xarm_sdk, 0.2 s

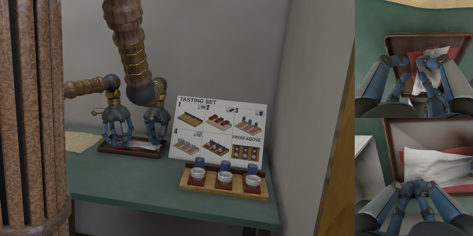R 753 -226 28, 0 0 -100, 71 70 0, 0, tips 0 -8 179, 11 0 180, 0 7 181, -11 0 180. L 661 -69 42, 0 -15 -99, 70 70 -11, 44, tips 0 32 179, 32 0 179, 0 -31 179, -32 0 179. Base. Camera -776 -558 617, 95 14 -28, 17 -98 6
right.set_servo_cartesian([753.3, -225.8, 28.3, 179.8, -0.1, 134.7])
right.set_gripper_position(0)
right.move_thumb(0.0, -7.9, 179.3)
right.move_index(10.6, -0.2, 180.3)
right.move_middle(-0.1, 7.3, 180.8)
right.move_ring(-10.7, -0.5, 180.2)
left.set_servo_cartesian([661.3, -69.1, 41.8, -173.6, 6.2, 135.8])
left.set_gripper_position(191)
left.move_thumb(0.0, 32.1, 178.8)
left.move_index(32.2, -0.2, 178.7)
left.move_middle(-0.1, -31.3, 178.6)
left.move_ring(-32.2, 0.0, 179.2)
base.move(0.0, 0.0, 0.0)

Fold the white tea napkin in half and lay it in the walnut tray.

right.set_servo_cartesian([752.8, -226.1, 26.3, 180.0, -0.1, 134.7])
right.move_thumb(0.0, 21.7, 158.5)
right.move_index(-31.9, 0.1, 145.5)
right.move_middle(-0.2, -35.5, 146.5)
right.move_ring(31.5, -0.1, 146.4)
left.set_servo_cartesian([659.2, -69.2, 42.8, -173.7, 5.9, 135.8])
left.set_gripper_position(192)
left.move_thumb(0.0, 31.8, 178.8)
left.move_index(32.0, -0.3, 178.8)
left.move_middle(0.1, -32.3, 179.1)
left.move_ring(-32.0, -0.1, 179.3)
